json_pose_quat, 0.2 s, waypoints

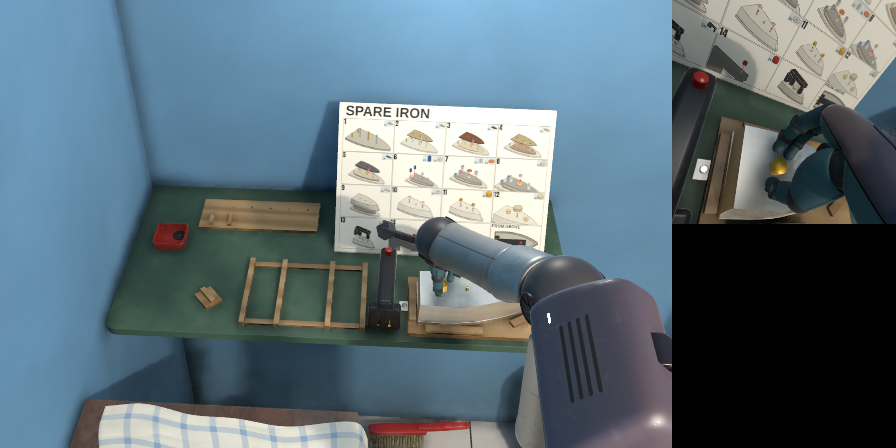R 453 -207 921, -1 0 -100, 42 -91 -1, 26, tips 15 26 124, 24 67 125, 7 67 125, -10 40 66, -21 39 60. Base. Camera -202 623 2014, 56 -48 -67, -66 -75 0
{"arm": {"position": [0.453, -0.207, 0.921], "rotation": [0.002, -0.977, -0.214, 0.002], "gripper": 0.026, "thumb": [0.015, 0.026, 0.124], "index": [0.024, 0.067, 0.125], "middle": [0.007, 0.067, 0.125], "ring": [-0.010, 0.040, 0.066], "little": [-0.021, 0.039, 0.060]}, "base": [0.000, 0.000, 0.000]}

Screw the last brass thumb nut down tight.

{"arm": {"position": [0.452, -0.208, 0.922], "rotation": [0.001, -0.916, -0.401, -0.001], "ring": [-0.010, 0.040, 0.065], "little": [-0.021, 0.040, 0.059]}}
